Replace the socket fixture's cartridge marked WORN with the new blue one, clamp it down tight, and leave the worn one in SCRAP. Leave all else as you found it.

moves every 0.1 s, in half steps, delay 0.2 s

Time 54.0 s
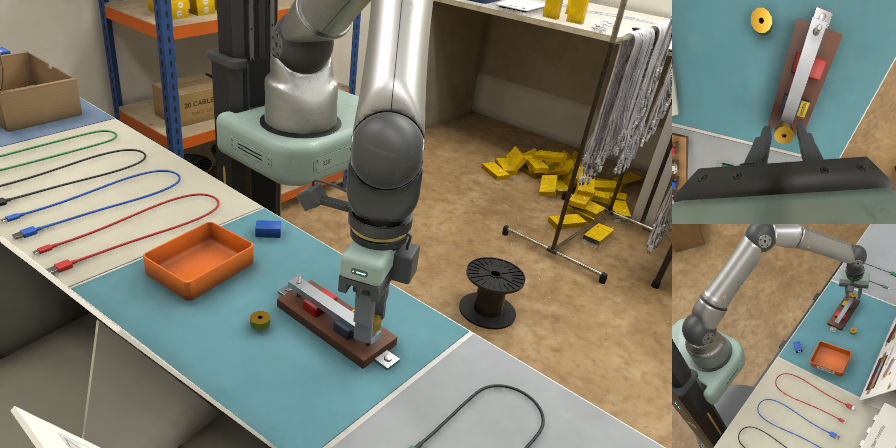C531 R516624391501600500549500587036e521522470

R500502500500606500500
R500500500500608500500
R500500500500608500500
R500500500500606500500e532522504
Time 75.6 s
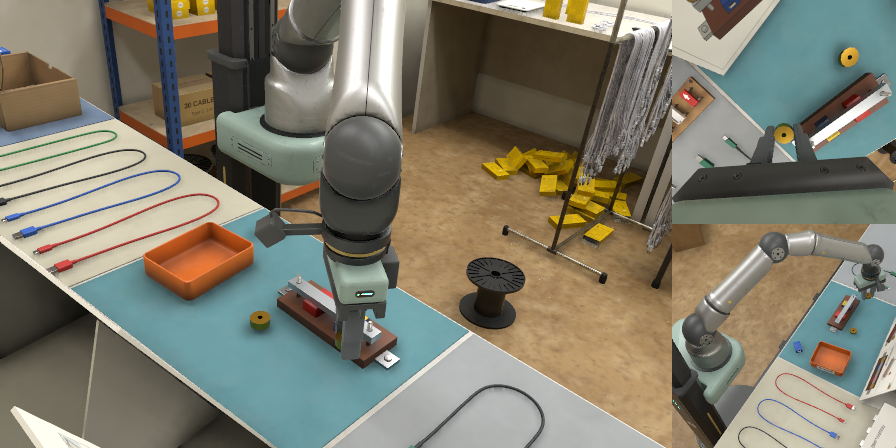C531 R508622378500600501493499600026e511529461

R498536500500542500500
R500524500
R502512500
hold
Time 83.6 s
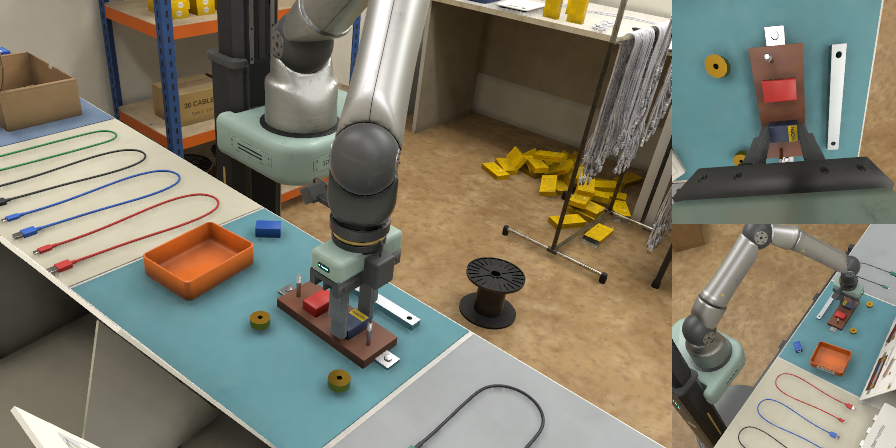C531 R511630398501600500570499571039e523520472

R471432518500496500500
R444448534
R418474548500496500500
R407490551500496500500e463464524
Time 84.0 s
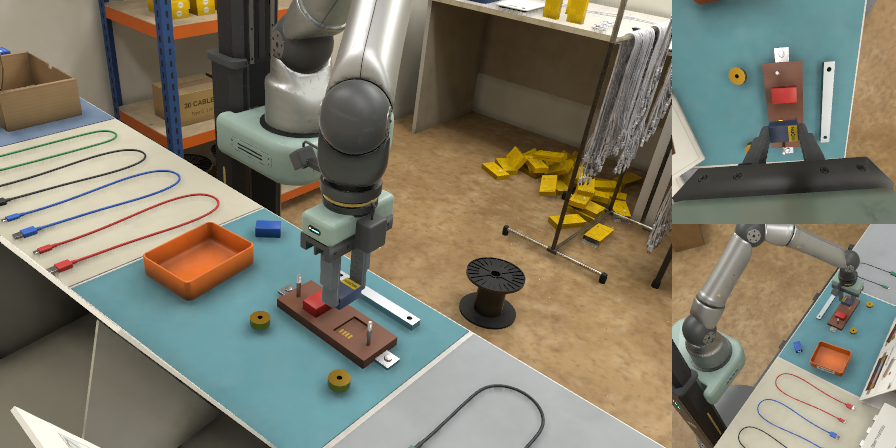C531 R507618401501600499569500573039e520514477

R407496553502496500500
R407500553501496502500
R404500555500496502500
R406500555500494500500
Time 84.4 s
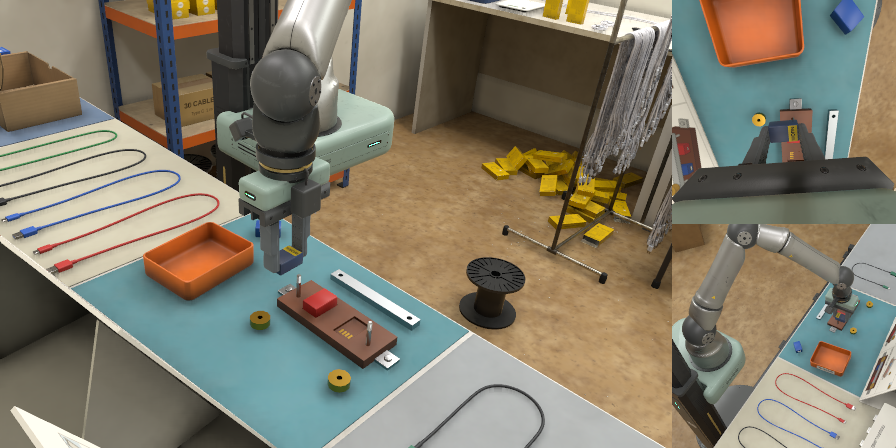C531 R486616413501600500566500575039e512505483

R409502554
R418508548502496500500
R431514539e474498498
R457522524500498500500
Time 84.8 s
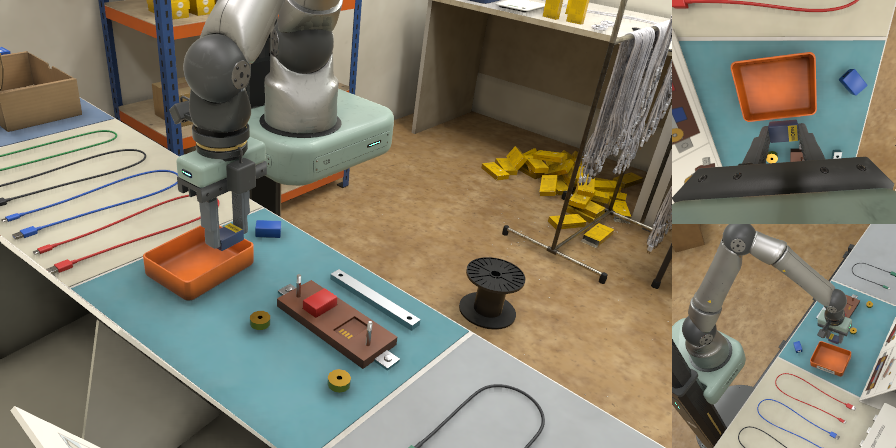C531 R466616426501600500564500577039e501500487

R481522512
R493514504
R498506501
R500502500
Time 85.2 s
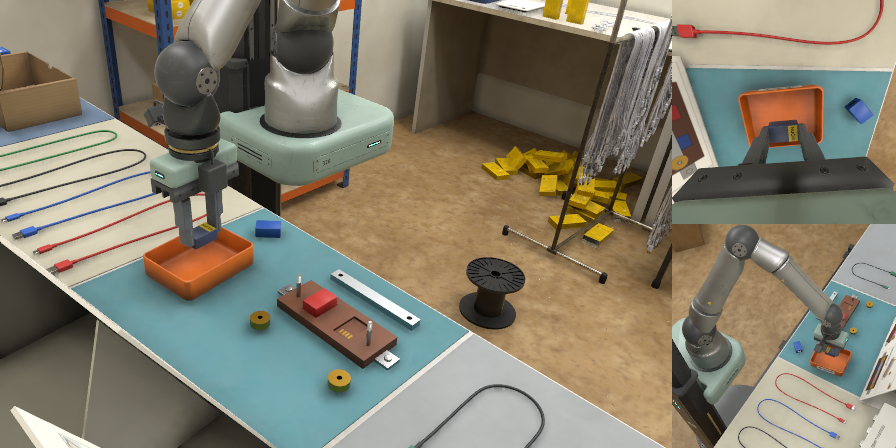C531 R458620431501600500563499578039e496500485

hold
hold
R495510505
R492522508
R492536506
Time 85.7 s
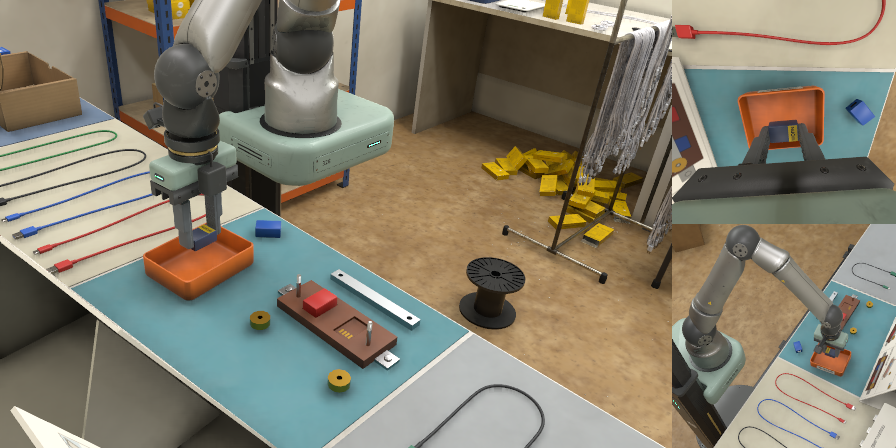C531 R458621431501600500563500578039e496500485

R497544503
R500538500
R500526500
R500514500
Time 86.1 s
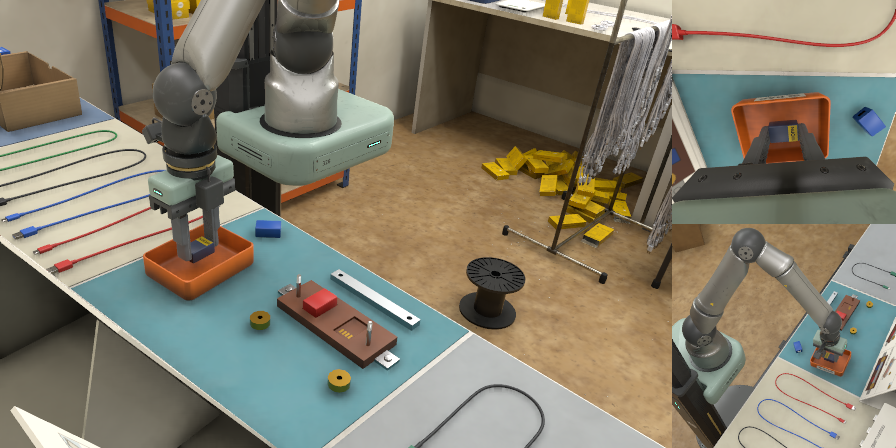C531 R456628432501600500563499578039e494503481

R500504500
hold
hold
R500502500500500500511
hold
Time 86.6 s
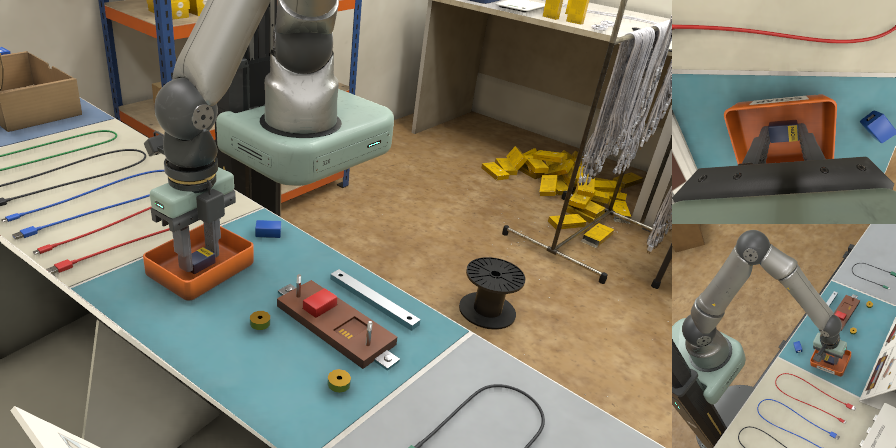C531 R456632432501600500563499578039e493505479

hold
hold
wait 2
R500480500
R502458500500502500506
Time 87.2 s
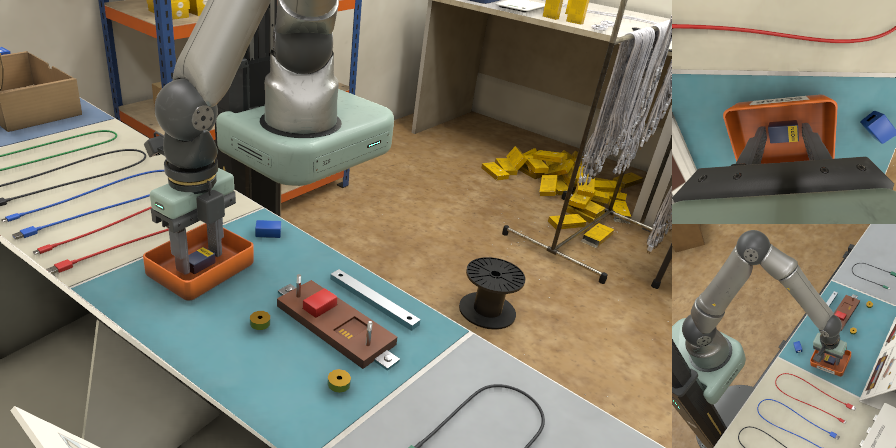C531 R456632432501600500563499578050e493505479

R510440511500516500500
R521434524500532500500
R542452547500546500500e538464565
R559480570502556500500
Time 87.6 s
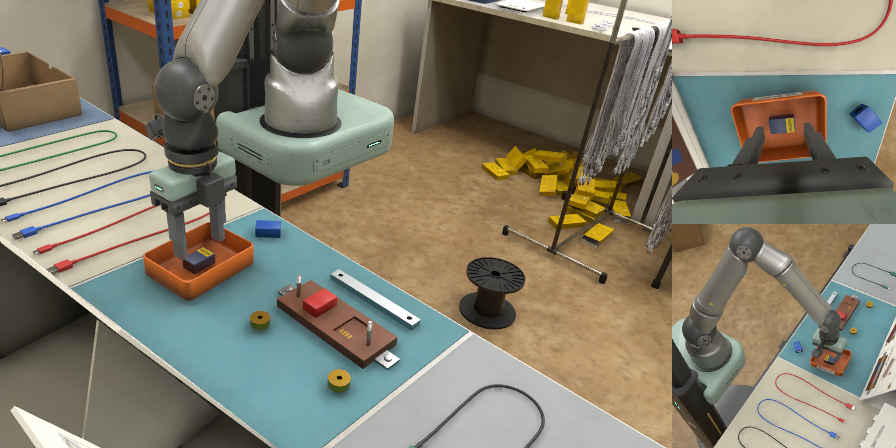C531 R457624433501600500567500574056e495501484

R567496578502560500500
R563504577500560500500
R554522565500554500500
R542536547502546500500
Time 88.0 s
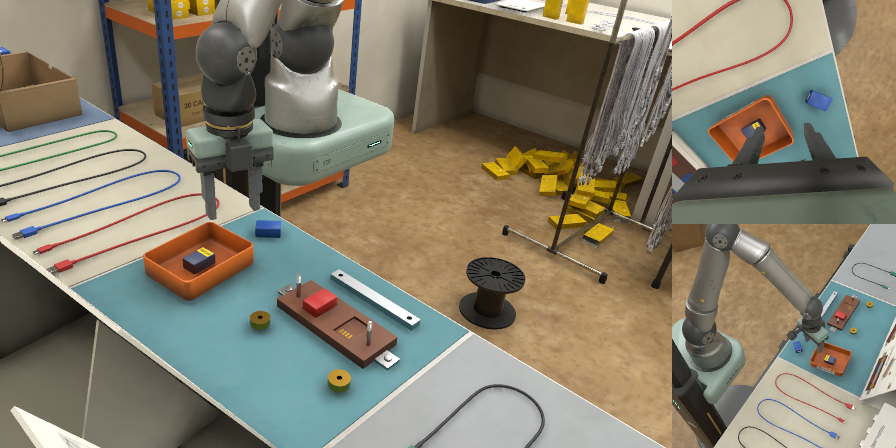C531 R469617447500600499591500542056e503493500

R522536526502532500500
R508526510500520498500
R501516502500510498500
R502508500500504500500
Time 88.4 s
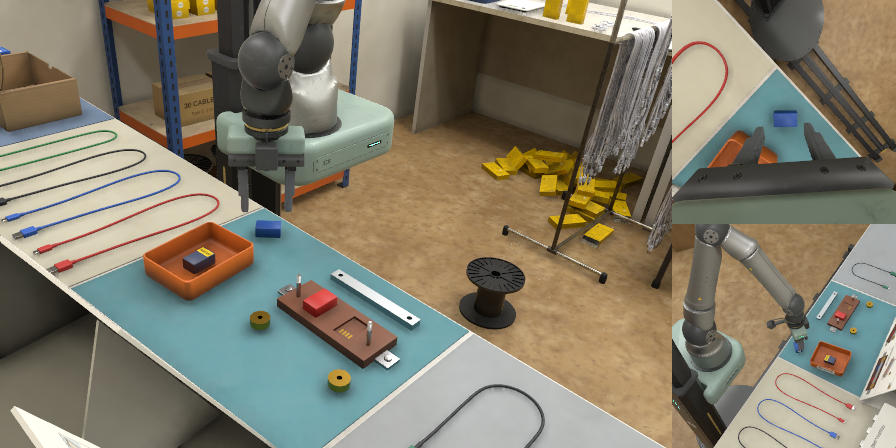C531 R479623457500600500600500508056e508492504

R500502500
hold
hold
hold
R500516500
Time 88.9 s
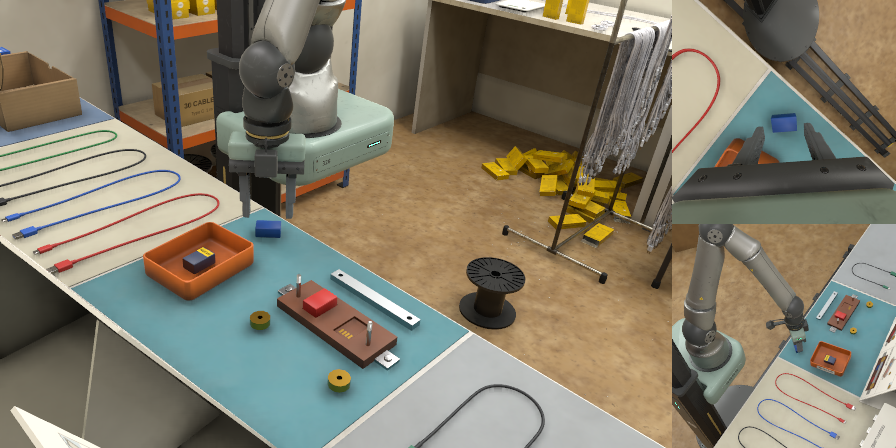C531 R479626458500600499600500503056e508493502

R502530500500502500500
R502532500
R500526502
R500516500
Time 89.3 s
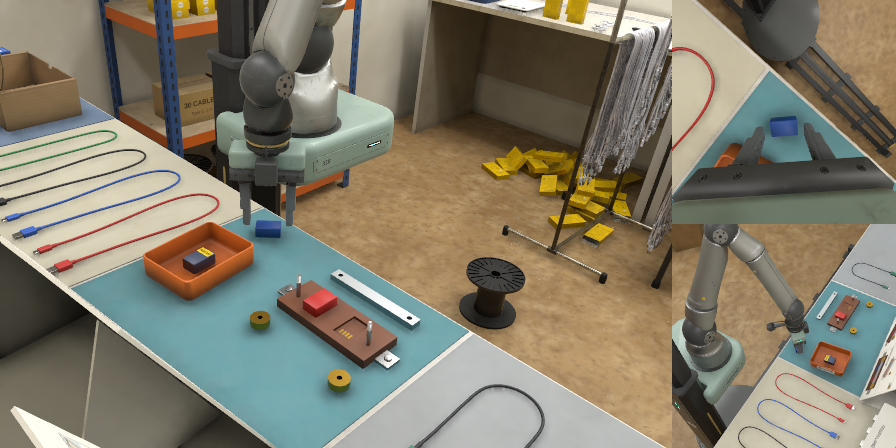C531 R479630458500600500600500502056e508495498

hold
R500500500
hold
hold
hold
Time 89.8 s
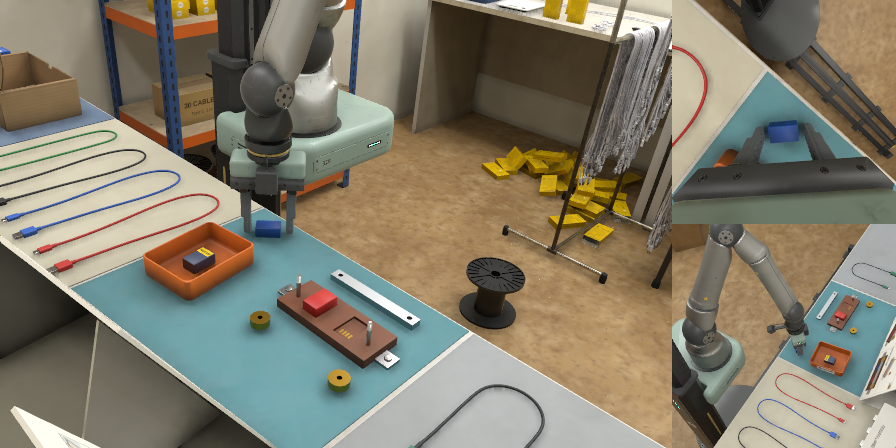C531 R479633458500600500600500502056e508497495

R500500500500500500460
R500500500500500500460
R500500500500500500460
R500500500500500500490
R500490500500504500490
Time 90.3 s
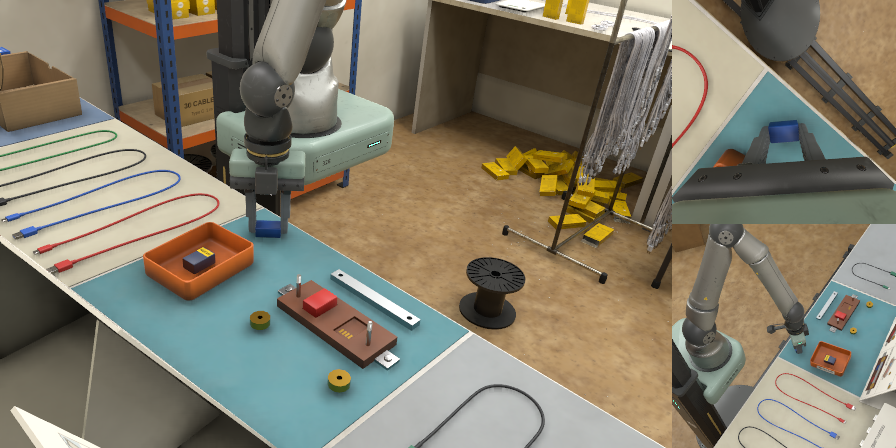C531 R479633458500600499600500502039e508497495

R500472500500510500490
R504452493500528500500e521486540
R511430482500556500500e534486554
R524434463500574500500e549498537
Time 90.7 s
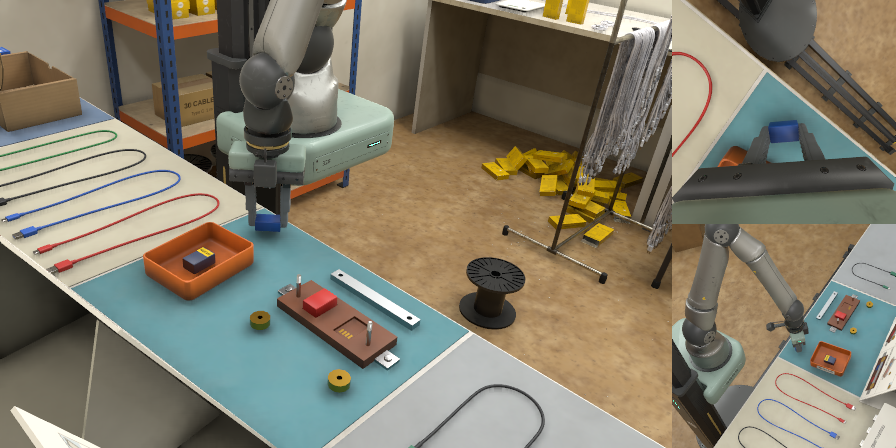C531 R479628458500600499600500495039e508495498

R536458435500582500500e566524498
R548482415502586500500
R550494411500586500500
R550498411498586500500
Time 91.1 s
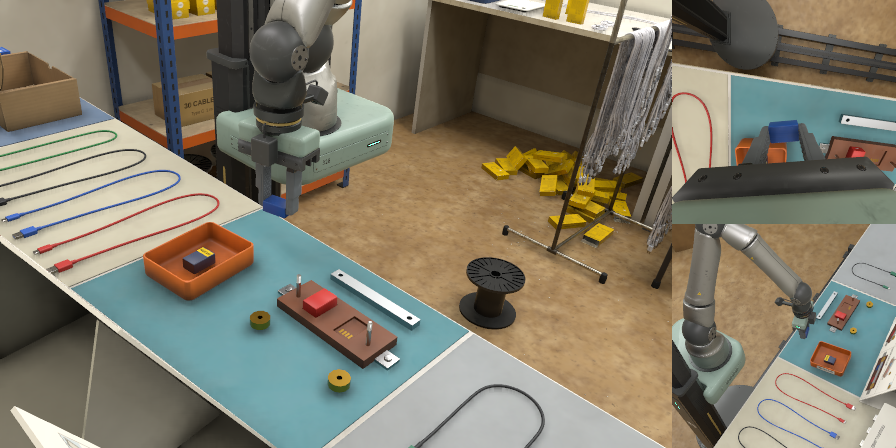C531 R485617446500600500581500442039e519496504

R550500411498586500500
R550502411498586500500
R551502409499586498500e552576455
R551502409499586498500
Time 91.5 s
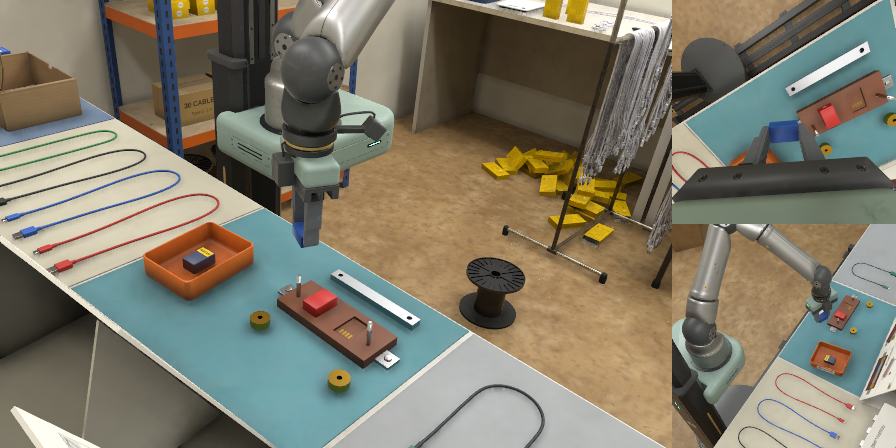C531 R496616426499600500528500404039e536510494

R550502411500586500500
R544512420500580500500
R536530435498572500500
R525536459498556500500e513554472
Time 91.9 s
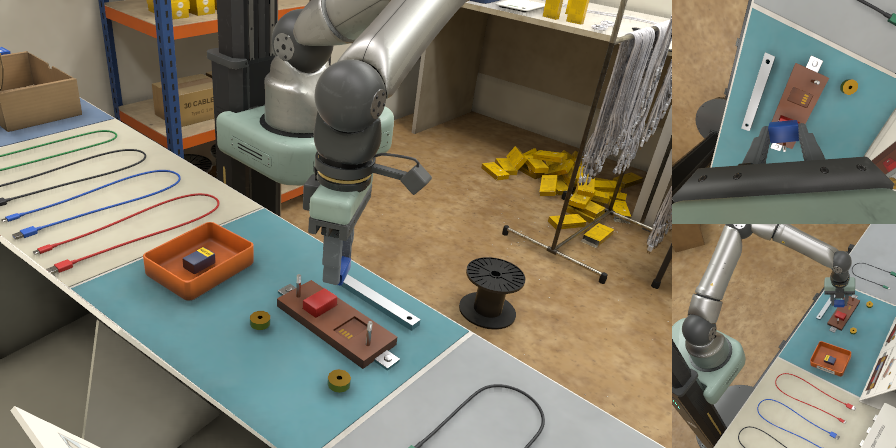C531 R507617406499600501463500407039e546527484

R511530480498536500500e510536484
R502520492498520500500
R499510498498510500500
hold
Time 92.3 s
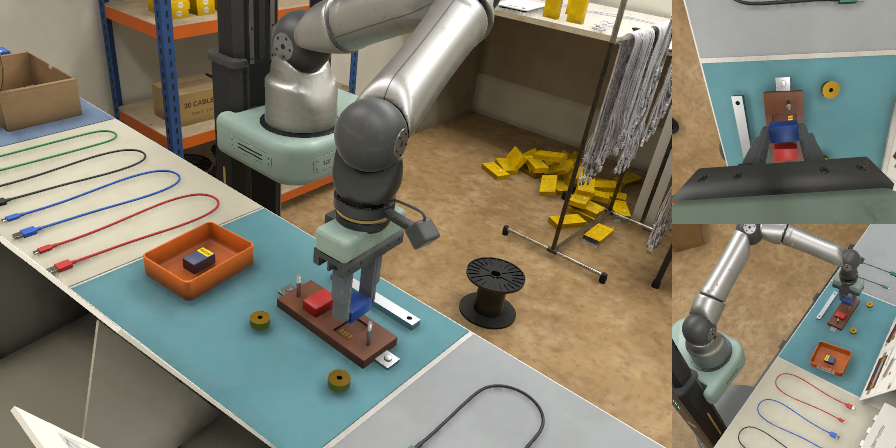C531 R511624398499600500432500427039e548539477

hold
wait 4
R500512500492500498500
R499522498484500496500
R500520498486500497500
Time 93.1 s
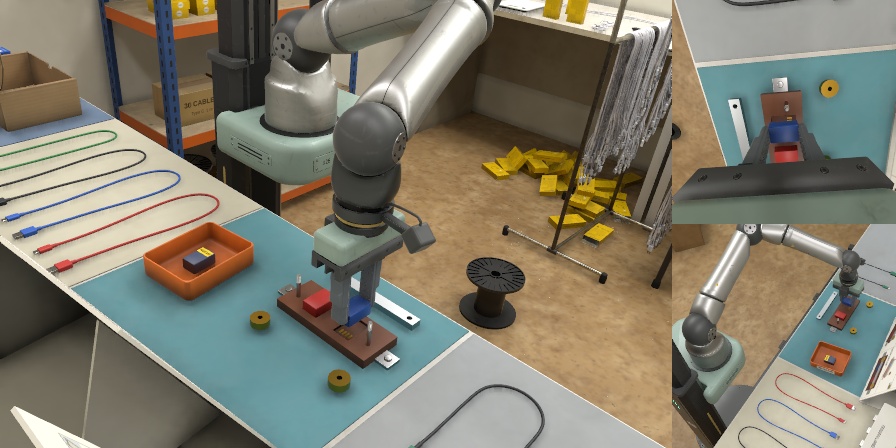C531 R511624398499600500430499429039e548539477

R500514498492500498500
R500508498
R500504500
R499502504
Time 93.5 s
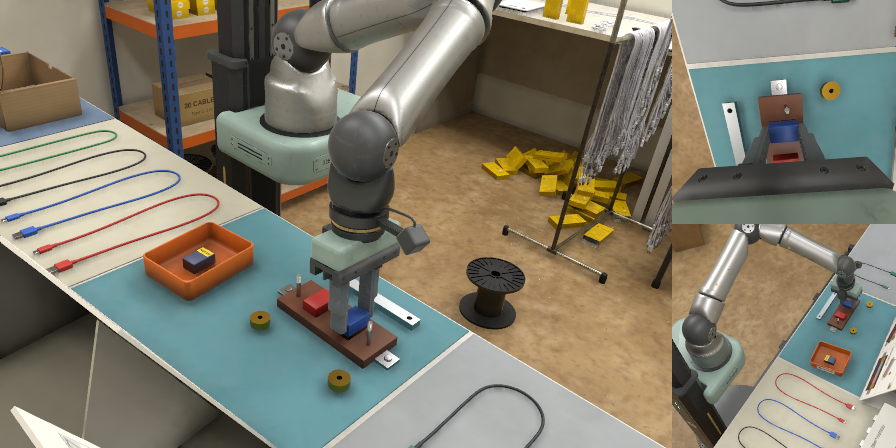C531 R511629398501600491430494429039e550538478

R498502508
R500500508
R501500506502500500500
R501502506506500501500
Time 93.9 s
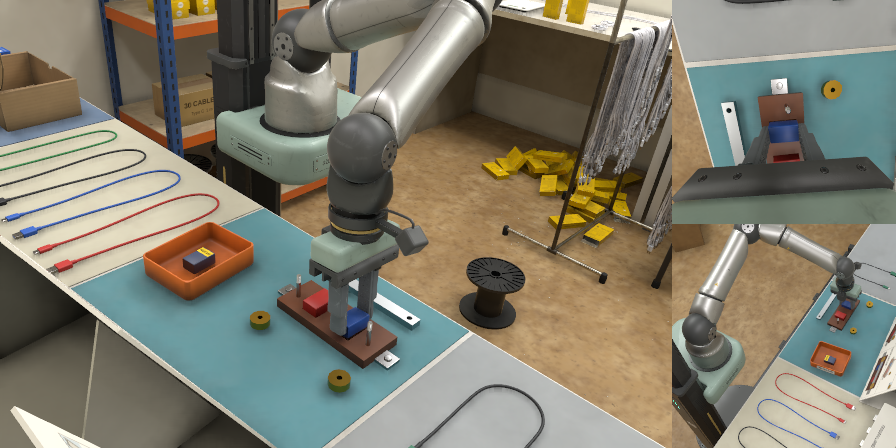C531 R511629399502600491430494429039e550538479

R499504506512500503500
R499506504514498503500
R500508502512498503500
R500508500510500502500
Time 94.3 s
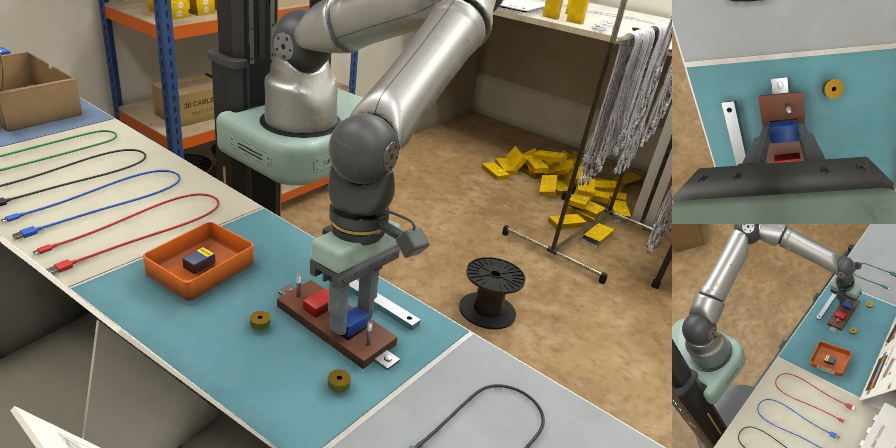C531 R511629399501600493429496429039e550539478

R500506500
hold
hold
R500502500500500500515
